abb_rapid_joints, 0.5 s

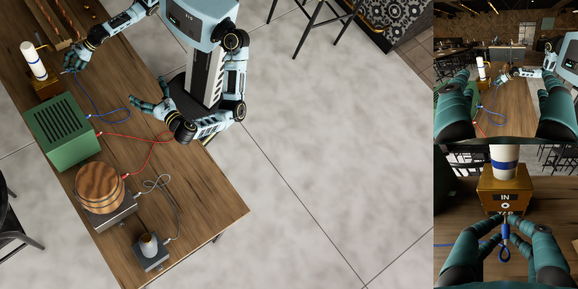R joints -18 14 7 120 -2 -50 111, 495 -355 69, 79 -22 -57, -26 -97 0, 5, tips 19 -11 131, 19 10 131, -19 13 132, -19 -13 132. L joints 42 35 -11 90 -53 91 -147, 472 142 406, -15 -99 -7, -99 15 -2, 112, tips 19 66 131, 19 -66 131, -19 -66 131, -19 66 131. Torso joints 690. Base. Camera 978 706 1683, -37 -17 -91, -64 76 12
T_ROB_R: MoveAbsJ [-17.9,14.2,6.7,119.6,-2.1,-49.8,111.3], vmax, fine, tool0;
T_ROB_R: g_MoveTo 5.0;
T_ROB_R: Set_thumb [19.0,-10.7,131.2];
T_ROB_R: Set_index [18.6,10.5,131.0];
T_ROB_R: Set_middle [-18.6,13.3,131.9];
T_ROB_R: Set_ring [-18.6,-13.3,132.0];
T_ROB_L: MoveAbsJ [41.8,35.2,-11.2,89.6,-52.6,90.6,-146.5], vmax, fine, tool0;
T_ROB_L: g_MoveTo 111.7;
T_ROB_L: Set_thumb [18.6,66.1,131.0];
T_ROB_L: Set_index [18.6,-66.1,131.0];
T_ROB_L: Set_middle [-18.6,-66.1,131.0];
T_ROB_L: Set_ring [-18.6,66.1,131.0];
Set_torso [689.8];
Set_base [0.0,0.0,0.0];

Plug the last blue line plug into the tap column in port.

T_ROB_R: MoveAbsJ [-12.8,14.5,6.1,115.6,-1.6,-51.4,110.7], vmax, fine, tool0;
T_ROB_R: g_MoveTo 5.3;
T_ROB_R: Set_thumb [19.0,-11.4,131.0];
T_ROB_R: Set_index [18.6,11.1,130.9];
T_ROB_R: Set_middle [-18.6,-18.8,113.9];
T_ROB_R: Set_ring [-18.6,18.8,114.0];
